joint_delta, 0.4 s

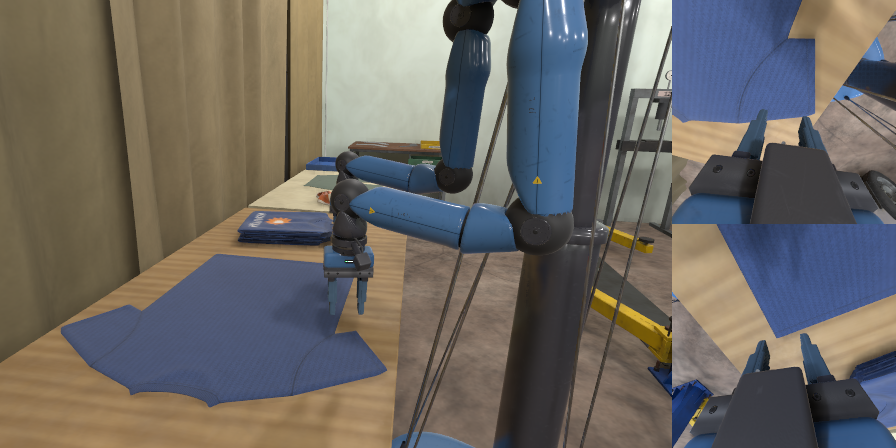R joints 29 -6 102 0 -96 -101, 357 -368 121, 0 0 -100, 95 -30 0, 46. L joints -23 -15 111 0 -96 -59, 324 114 129, 1 0 -100, -99 -15 -1, 46. Torso joints 831. Base. Camera 285 886 535, 8 -95 -29, -100 -9 2

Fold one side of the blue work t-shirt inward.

R525495478497532374500 L440457495504549447500
